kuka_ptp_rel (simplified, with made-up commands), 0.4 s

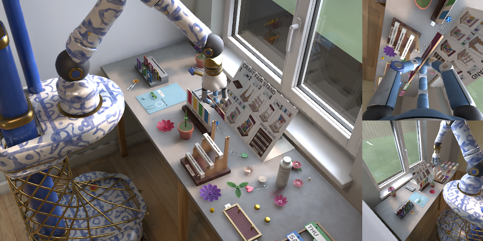R joints 7 32 -30 103 26 46 -49, 483 -238 261, 11 -1 -99, 99 -3 11, 0, tips 0 -10 147, 5 4 146, -6 4 146. Torso joints 501. Base. Camera -213 -1244 1320, 35 64 -69, 88 -48 0

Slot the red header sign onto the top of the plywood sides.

PTP_REL {A1 6.82, A2 9.17, A3 0.63, A4 -11.13, A5 -0.89, A6 7.68, A7 -1.80}
GRIP(5.5)
